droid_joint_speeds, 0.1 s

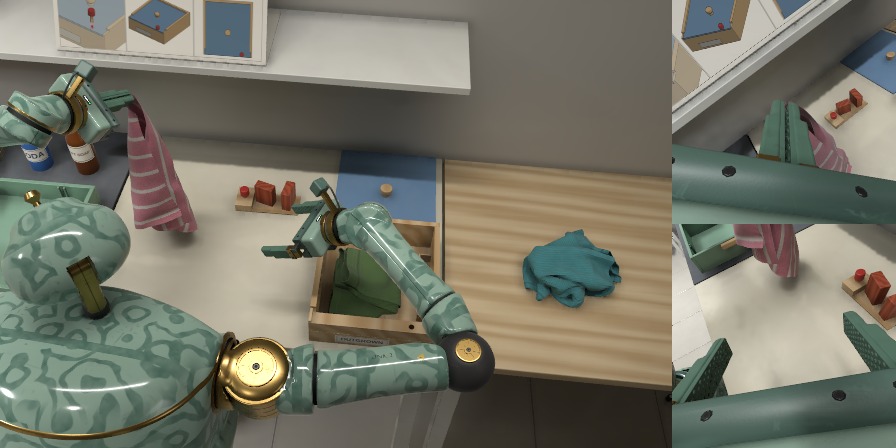R joints 113 80 -93 125 143 -52 -29, 467 -194 201, 24 81 -53, 96 -28 1, 109. L joints 124 36 -56 120 106 -116 65, 520 99 436, 85 -28 -44, -50 -70 -52, 2. Torso joints 202. Base. Camera -340 -425 1213, 64 10 -77, 18 -98 2

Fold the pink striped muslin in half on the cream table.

[0.00, -0.01, 0.00, 0.00, -0.01, 0.00, 0.01, 0.01, -0.24, 0.04, 0.27, 0.00, 0.00, 0.23, -0.79, 1.00, 0.000, 0.000, 0.000, 0.00]
